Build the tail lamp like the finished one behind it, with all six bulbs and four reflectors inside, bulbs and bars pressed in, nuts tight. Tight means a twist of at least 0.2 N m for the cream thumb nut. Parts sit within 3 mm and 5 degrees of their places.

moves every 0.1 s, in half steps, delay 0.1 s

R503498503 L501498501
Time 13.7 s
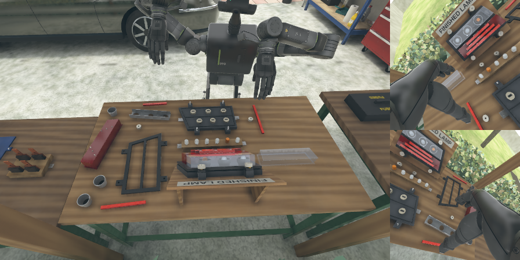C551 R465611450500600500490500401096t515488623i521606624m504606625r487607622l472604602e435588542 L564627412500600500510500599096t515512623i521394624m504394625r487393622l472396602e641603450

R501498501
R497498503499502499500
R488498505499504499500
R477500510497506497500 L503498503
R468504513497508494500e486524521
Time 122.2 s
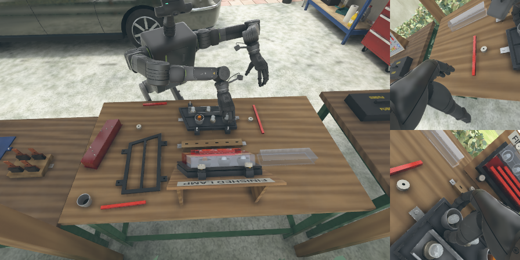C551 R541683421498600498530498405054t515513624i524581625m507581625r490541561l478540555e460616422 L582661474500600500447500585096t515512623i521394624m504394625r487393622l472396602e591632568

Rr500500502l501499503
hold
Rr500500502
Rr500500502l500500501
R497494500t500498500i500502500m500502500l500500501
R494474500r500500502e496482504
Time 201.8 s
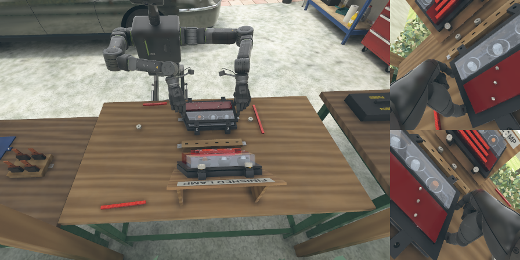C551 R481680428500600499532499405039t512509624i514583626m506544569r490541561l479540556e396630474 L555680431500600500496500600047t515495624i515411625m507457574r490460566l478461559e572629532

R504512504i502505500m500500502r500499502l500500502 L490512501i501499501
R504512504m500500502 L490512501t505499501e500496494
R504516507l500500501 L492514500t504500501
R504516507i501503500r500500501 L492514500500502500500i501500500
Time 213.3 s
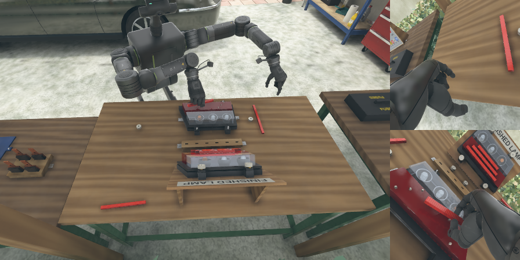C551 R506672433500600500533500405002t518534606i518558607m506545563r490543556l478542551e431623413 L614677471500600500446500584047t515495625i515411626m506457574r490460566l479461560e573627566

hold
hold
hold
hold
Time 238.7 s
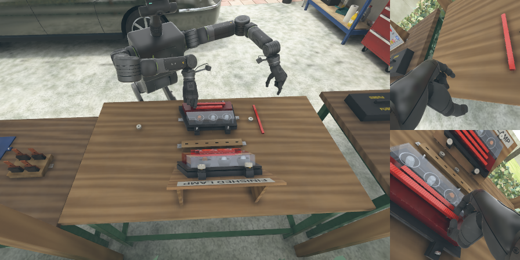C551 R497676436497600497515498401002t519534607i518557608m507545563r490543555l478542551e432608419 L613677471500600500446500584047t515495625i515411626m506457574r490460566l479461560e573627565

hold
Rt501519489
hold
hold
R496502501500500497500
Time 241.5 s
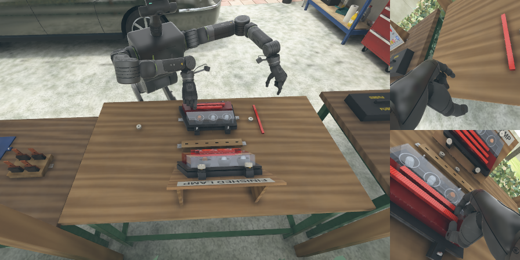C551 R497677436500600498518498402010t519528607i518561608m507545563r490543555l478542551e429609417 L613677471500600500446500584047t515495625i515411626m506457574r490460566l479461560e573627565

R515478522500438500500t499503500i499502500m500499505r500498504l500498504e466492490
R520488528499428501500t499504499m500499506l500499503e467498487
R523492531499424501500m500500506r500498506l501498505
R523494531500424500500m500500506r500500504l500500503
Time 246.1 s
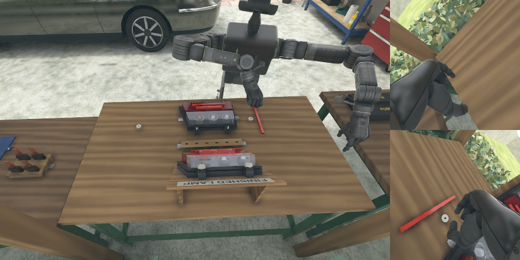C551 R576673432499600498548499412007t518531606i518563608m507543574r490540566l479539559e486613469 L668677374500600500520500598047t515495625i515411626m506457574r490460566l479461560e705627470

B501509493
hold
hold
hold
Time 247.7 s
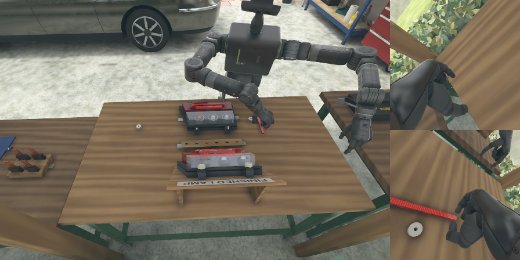C551 R585688406499600498599500487011t518528606i518565608m507543574r490540566l479539559e502640458 L668677372500600500521500598047t515495625i515411626m506457574r490460566l479461560e706627468

R507526478497464500500
R503508492497484500500
R497498500497496500500
hold
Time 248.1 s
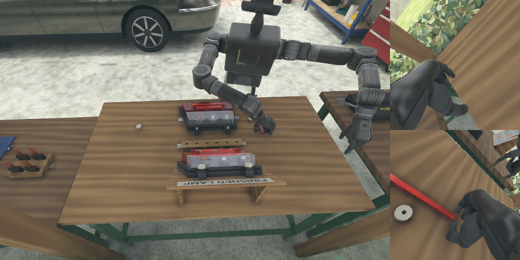C551 R586692403500600497600500504011t518528606i518565608m507543574r490540566l479539559e508644456 L668677373500600500521500598047t515495625i515411626m506457574r490460566l479461560e706627468

hold
R506508503e507498499
R510518505
R508522506
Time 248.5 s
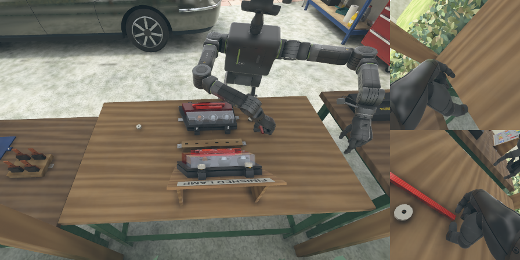C551 R587694403500600497600500504011t518528606i518565608m507543574r490540566l479539559e509644456 L668677373500600500521500598047t515495625i515411626m506457574r490460566l479461560e706627468

R503520503
R500512503
R499504501
hold
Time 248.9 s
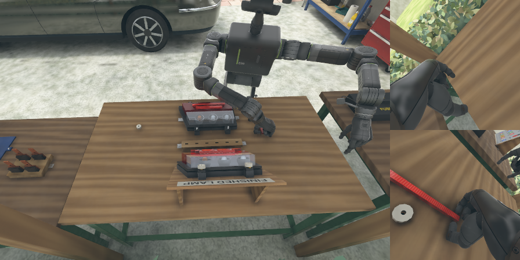C551 R588697403500600496600500504011t518528606i518565607m507543574r490540566l479539559e509646456 L668677373500600500521500598047t515495625i515411626m506457574r490460566l479461560e706627468

hold
Rt500505500i500496501
hold
Ri500496501
Ri501495500
Rt500501500i501495500
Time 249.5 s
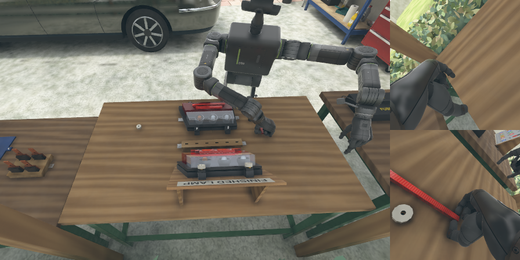C551 R588697403500600497600500504005t518533606i518561608m507543574r490540566l479539559e509646456 L668677373500600500521500598047t515495625i515411626m506457574r490460566l479461560e706627468

Rt500502500i501495500
Rt500501500i499500500
Rt501506496i501494496m500500499r500500499l500500499
Rt502514492i503487492m500500497r500500497l501500498
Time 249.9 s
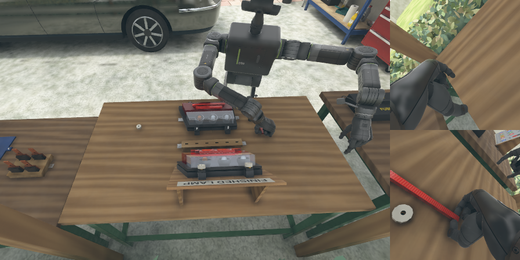C551 R588697403500600497600500504001t518534606i518558607m507543574r490540566l478539559e509646456 L668677373500600500521500598047t515495625i515411626m506457574r490460566l479461560e706627468

Rt502519488i504482488l501501497
Rm500500497r500500497
Rt502520488i504481488m500500497r500500497l501500497
R499494501m500500497r500500497l500500498
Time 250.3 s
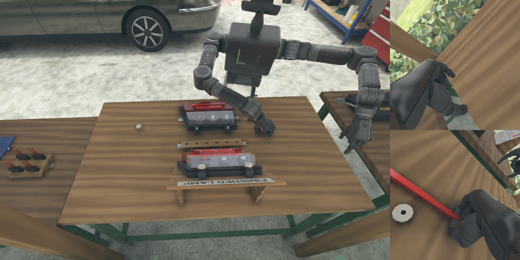C551 R588697403500600497600500504001t518535606i519558607m507543570r490540562l479540556e509646456 L668677373500600500521500598047t515495625i515411626m506457574r490460566l479461560e706627468

R499490501503500500500m500500497r500500497l500500498
R499484501506500500500t502520487m500500497r500500497l500500498
R499476501508500500500
R500468503508500500500i504481486m500500497r500501498l500501498
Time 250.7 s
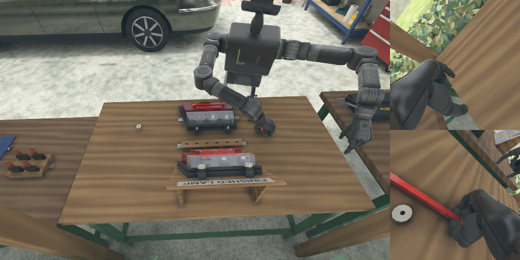C551 R587694403500600500600500504001t518535606i519557608m507543566r491540559l479539553e511645455 L668677373500600500521500598047t515495625i515411626m506457574r490460566l479461560e706627468

R500462503
R500468503
R499480501m500501498r499501499l500501499
hold
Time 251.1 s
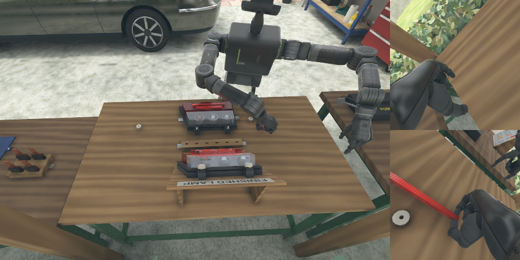C551 R588689403500600502600500504001t518535606i519557608m507544564r491541558l479541552e511642455 L668677373500600500521500598047t515495625i515411626m506457574r490460566l479461560e706627468

hold
Rm500501499r500501499l500501499
R497494503
R490476507500510500500
R478456512500522500500e460468509
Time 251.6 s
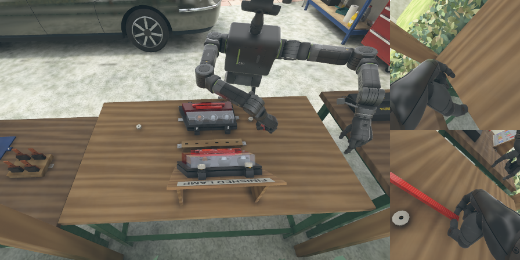C551 R587687403500600502600500502001t518535606i519557608m507545562r490542556l478542551e510642455 L668677372500600500521500598047t515495625i515411626m506457574r490460566l479461560e706627468

R452442522500534500500e425454522
R426442532500544500500e401450536
R403450539500550500500e383454553
R392460544501552499500e382456567
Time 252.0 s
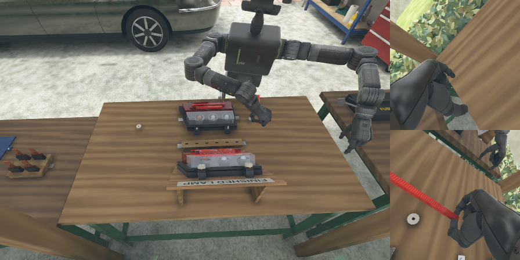C551 R575677408500600502597500474001t518535606i519557608m507545562r490542556l478542551e492632462 L668677373500600500521500598047t515495625i515411626m506457574r490460566l479461560e706627468

R386470547501552499500
R386474547500550500500
R384482548500550500500
R383486550501548499500
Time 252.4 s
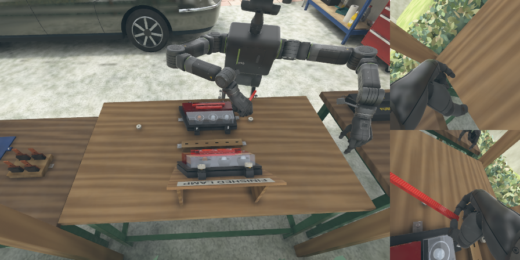C551 R552672418501600501581500442001t518535606i519557608m507545562r490542556l478542551e470626480 L668677373500600500521500598047t515495625i515411626m506457574r490460566l479461560e706627468

R383490550501548499500e425488598
R382494548503548500500e433492602
R383496547501548501500e441502602
R384498548501548501500e448512604
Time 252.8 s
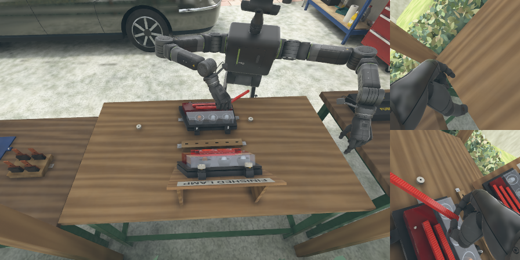C551 R528671427502600501557499418001t518535606i519557608m507545562r490542556l478542551e456625500 L668677373500600500521500598047t515495625i515411626m506457574r490460566l479461560e706627468

R384502548501548501500e455516605
R384504548500548500500e467518603
R387508546500548500500
R398508542500546500500
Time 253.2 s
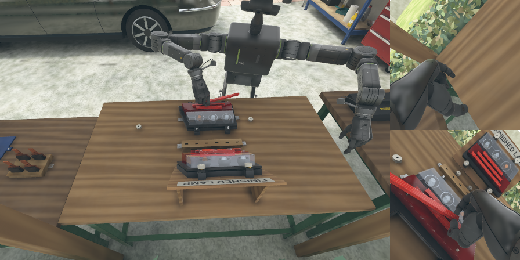C551 R506672436502600500527499404001t518535606i519557608m507545562r490542556l478542551e448629522 L668677373500600500521500598047t515495625i515411626m506457574r490460566l479461560e706627468

R418514534503538500500
R439516525503530500500
R468510513501516501500
hold
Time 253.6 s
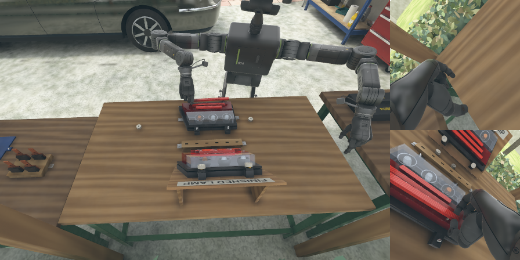C551 R493675442503600500506500400001t518535606i519557608m507545562r490542556l478542551e447633532 L668677373500600500521500598047t515495625i515411626m506457574r490460566l479461560e706627467

R500498503
R501498501500500500500
hold
hold
R499502501494500500500
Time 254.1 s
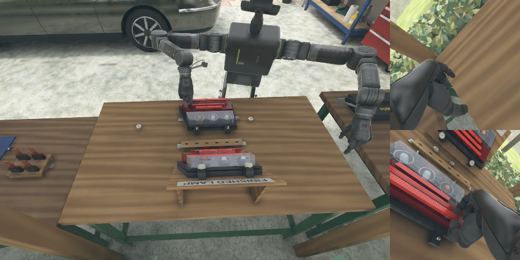C551 R493675442502600500506500400001t518535606i519557608m507545562r490542556l478542551e447633532 L668677373500600500521500598047t515495625i515411626m506457574r490460566l479461560e706627468

R497508500490500501500
R499508501490502501500
R501502501494502503500
R501498501498500504500
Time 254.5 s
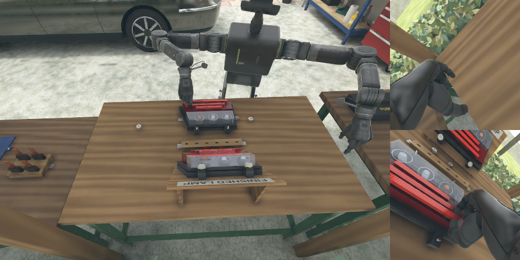C551 R492676441501600495505495400001t518535606i519557608m507545562r490542556l478542551e447634534 L668677373500600500521500598047t515495625i515411626m506457574r490460566l479461560e706627468

hold
R499500501
hold
hold
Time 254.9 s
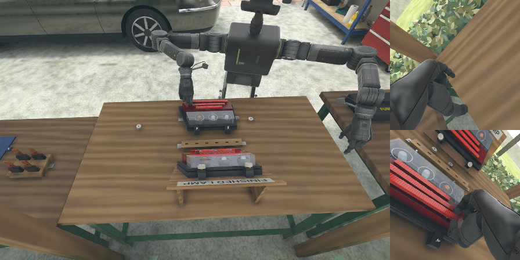C551 R492677441500600495505495400001t518535606i519557608m507545562r490542556l478542551e447634534 L668677373500600500521500598047t515495625i515411626m506457574r490460566l479461560e706627467

hold
R500500503499500499500
R500504503499500496500
R500506503
R498504504500502497500
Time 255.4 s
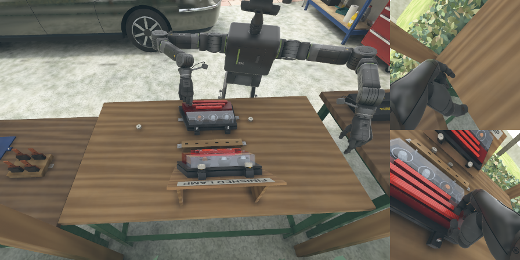C551 R492678441501600495505495400001t518535606i519557608m507545562r490542556l478542551e447635535 L668677373500600500521500598047t515495625i515411626m506457574r490460566l479461560e706627467

R500502503
R500502503500500497500
hold
R499500501
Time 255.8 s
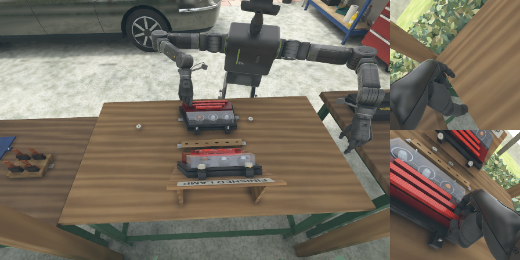C551 R492678441503600495505495400001t518535606i519557608m507545562r490542556l478542551e447635535 L668677373500600500521500598047t515495625i515411626m506457574r490460566l479461560e706627467

hold
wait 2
Rt501515491i503484490r500501499
Rt500505497i501494497r500501500
Rt500499500i500501500r500499500
